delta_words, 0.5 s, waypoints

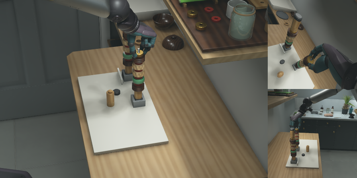R 24 825 1251, -1 100 0, 72 1 70, 23, tips 14 27 124, 25 66 125, 6 65 125, -10 41 59, -21 40 54. Base. Camera 1061, 0 62 79, 100 -1 0

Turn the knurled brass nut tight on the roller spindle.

R right 1 near 1 cw 53 tipright 1 close 15t504522493i498488497m500490496r500501498l500502497 B500500500
